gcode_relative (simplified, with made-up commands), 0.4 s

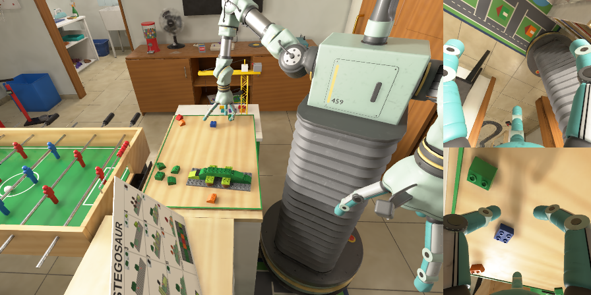R -24 -558 66, 1 0 -100, 90 44 1, 104, tips 0 -34 147, 29 17 146, -98 57 126. L 529 137 340, 0 0 -100, 0 -100 0, 142, tips 0 82 147, 71 -41 147, -71 -41 147. Base. Camera 862 31 708, -64 -45 -62, -54 84 -5

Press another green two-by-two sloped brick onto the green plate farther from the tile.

T1 G91 G1 X-42.8 Y-19.1 Z-2.8 A0.0 B-0.1 C-17.3 S104.1
